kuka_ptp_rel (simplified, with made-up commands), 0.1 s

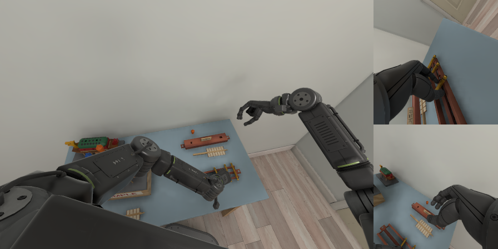R joints 47 34 -42 85 84 -69 0, 550 -100 326, -32 38 -87, 77 64 0, 22, tips 13 22 104, 20 57 106, 5 57 105, -8 33 56, -18 33 50. L joints 48 4 -117 73 -4 -50 63, 413 -75 26, 35 23 -91, -56 83 0, 9, tips 13 -24 105, 13 -55 105, 5 -37 63, -8 -34 55, -18 -33 51. Torso joints 926. Base. Head 15 52. Camera 127 17 789, 59 15 -79, 25 -97 0

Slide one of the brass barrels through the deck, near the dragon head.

R: GRIP(21.9)
L: GRIP(0.8)
